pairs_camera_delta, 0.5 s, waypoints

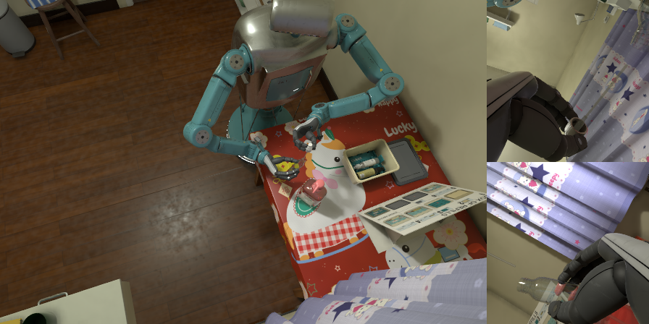R 213 18 1260, 95 -8 -30, -5 91 -41, 25, tips 14 26 124, 21 65 126, 4 67 126. L 233 -54 1104, 12 67 -73, 99 -2 14, 17, tips 16 -30 125, 21 -63 125, 5 -61 124. Base. Camera 2061, 3 -38 -93

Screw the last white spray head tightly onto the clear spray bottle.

R: position x=+0 y=+0 z=-1 grip=-16 thumb thumb_x=+3 thumb_y=+12 thumb_z=-3 index index_x=+0 index_y=-10 index_z=-3 middle middle_x=+0 middle_y=-3 middle_z=-1 | L: position x=+0 y=+0 z=+0 grip=-16 thumb thumb_x=+1 thumb_y=-17 thumb_z=-5 index index_x=+0 index_y=+11 index_z=-3 middle middle_x=+0 middle_y=+6 middle_z=-3 | base forward=-1 left=+0 turn_left=+0.0
